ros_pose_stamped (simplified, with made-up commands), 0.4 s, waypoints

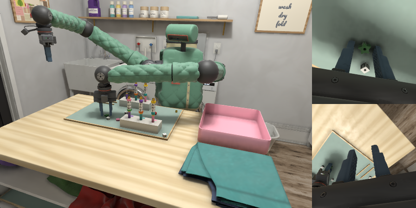R 519 -738 1150, 0 0 -100, -77 -64 0, 28. L 587 -432 887, 0 1 -100, -19 98 1, 34. Camera 1542 -135 1322, -93 -3 -36, -5 100 3
right_pose: {position: {x: 0.5192, y: -0.7384, z: 1.1496}, orientation: {x: -0.905, y: 0.426, z: 0.001, w: 0.000}}
right_gripper: {position: 0.0279}
left_pose: {position: {x: 0.5865, y: -0.4325, z: 0.8866}, orientation: {x: -0.095, y: 0.995, z: 0.003, w: 0.001}}
left_gripper: {position: 0.0340}

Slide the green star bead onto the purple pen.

right_pose: {position: {x: 0.5189, y: -0.7382, z: 1.1499}, orientation: {x: -0.905, y: 0.426, z: 0.001, w: 0.000}}
left_pose: {position: {x: 0.5863, y: -0.4318, z: 0.8821}, orientation: {x: -0.095, y: 0.995, z: 0.003, w: 0.002}}
